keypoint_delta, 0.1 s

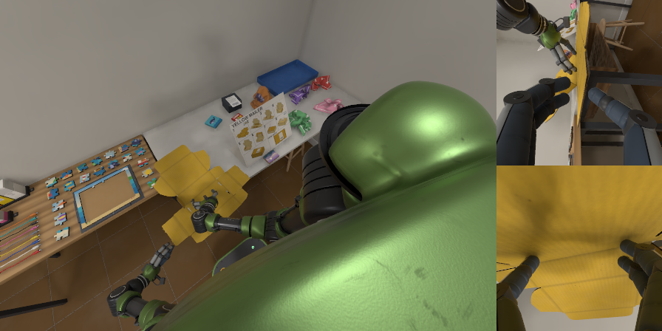R -251 904 326, -47 68 56, -80 -7 -59, 101, tips 0 -60 145, 12 58 146, -12 57 147. L -382 910 67, 51 6 86, -3 100 -5, 22, tips 0 20 145, 12 -19 147, -12 -19 147. Base. Camera 925, 0 86 51, 100 0 0

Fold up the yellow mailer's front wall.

R500507499500500498507505504t500501500i500499501m500500500 L512503521500505499501496500t500501500i500499500m500499500 B500500500
